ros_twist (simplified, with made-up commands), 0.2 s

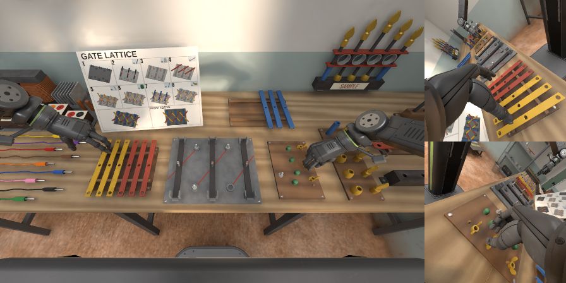R 406 -343 48, 0 0 -100, -18 98 0, 16, tips 13 25 105, 20 54 105, 5 54 105, -8 34 55, -18 33 50. L 414 361 148, 0 0 -100, 0 100 0, 81, tips 13 11 103, 20 -89 104, 5 -90 105, -8 -33 56, -18 -33 50. Base. Head 0 55. Camera 125 0 596, 57 0 -82, 0 -100 0

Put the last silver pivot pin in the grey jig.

right_twist: {linear: {x: -0.010, y: 0.059, z: 0.008}, angular: {x: 0.00, y: -0.04, z: -0.09}}
right_gripper: {position: 0.017}
right_thumb: {thumb_x: 0.000, thumb_y: 0.000, thumb_z: 0.000}
right_index: {index_x: 0.000, index_y: 0.000, index_z: 0.000}
right_middle: {middle_x: 0.000, middle_y: 0.000, middle_z: 0.000}
right_ring: {ring_x: 0.000, ring_y: 0.000, ring_z: 0.000}
right_little: {little_x: 0.000, little_y: 0.000, little_z: 0.000}
left_twist: {linear: {x: 0.000, y: 0.000, z: 0.000}, angular: {x: 0.00, y: 0.00, z: 0.00}}
left_gripper: {position: 0.081}
left_thumb: {thumb_x: 0.000, thumb_y: 0.000, thumb_z: 0.000}
left_index: {index_x: 0.000, index_y: 0.000, index_z: 0.000}
left_middle: {middle_x: 0.000, middle_y: 0.000, middle_z: 0.000}
left_ring: {ring_x: 0.000, ring_y: 0.000, ring_z: 0.000}
left_little: {little_x: 0.000, little_y: 0.000, little_z: 0.000}
cmd_vel: {linear: {x: 0.000, y: 0.000}, angular: {z: 0.00}}
head: {pan: 0.00, tilt: 0.00}
